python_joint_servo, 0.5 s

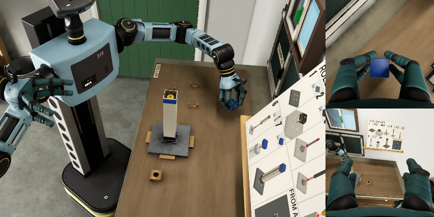R joints 26 60 50 135 -79 89 -81, 352 -298 445, 85 49 -19, 51 -85 12, 112, tips 19 -66 131, 19 66 131, -19 66 131, -19 -66 131. L joints 65 59 -55 94 -109 75 -77, 600 313 108, 47 -12 -88, -27 -96 -1, 15, tips 19 17 128, 19 -14 127, -19 -28 131, -19 28 132. Torso joints 629. Base. Camera 919 -571 993, -44 55 -71, 79 62 -1
right.servo_j([0.452, 1.043, 0.880, 2.364, -1.386, 1.546, -1.414])
right.gripper.move(0.112)
right.move_thumb(0.019, -0.066, 0.131)
right.move_index(0.019, 0.066, 0.131)
right.move_middle(-0.019, 0.066, 0.131)
right.move_ring(-0.019, -0.066, 0.131)
left.servo_j([1.131, 1.035, -0.965, 1.632, -1.909, 1.310, -1.339])
left.gripper.move(0.015)
left.move_thumb(0.019, 0.017, 0.128)
left.move_index(0.019, -0.014, 0.127)
left.move_middle(-0.019, -0.028, 0.131)
left.move_ring(-0.019, 0.028, 0.132)
torso.move(0.629)
base.move(0.000, 0.000, 0.000)

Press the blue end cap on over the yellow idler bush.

left.servo_j([1.290, 1.028, -0.869, 1.784, -1.658, 1.565, -1.520])
left.gripper.move(0.031)
left.move_thumb(0.019, 0.023, 0.131)
left.move_index(0.019, -0.024, 0.132)
left.move_middle(-0.019, -0.020, 0.130)
left.move_ring(-0.019, 0.020, 0.130)
